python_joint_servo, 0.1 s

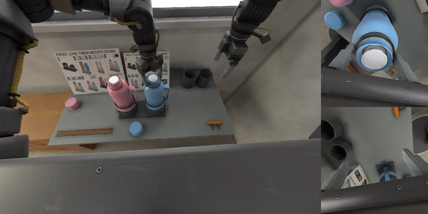R joints 131 36 -127 109 -69 27 -109, 500 -303 362, 0 0 -100, -100 7 0, 110. L joints 114 2 -113 91 -62 30 -143, 498 9 298, -11 -8 -99, 59 -81 0, 79. Torso joints 736. Base. Camera 116 -4 694, 49 -3 -87, -6 -100 0
right.servo_j([2.292, 0.629, -2.224, 1.906, -1.211, 0.470, -1.895])
right.gripper.move(0.110)
left.servo_j([1.994, 0.035, -1.975, 1.593, -1.084, 0.521, -2.490])
left.gripper.move(0.079)
torso.move(0.736)
base.move(0.000, 0.000, 0.000)

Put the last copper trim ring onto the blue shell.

left.servo_j([1.986, 0.036, -1.978, 1.594, -1.081, 0.513, -2.491])
left.gripper.move(0.069)
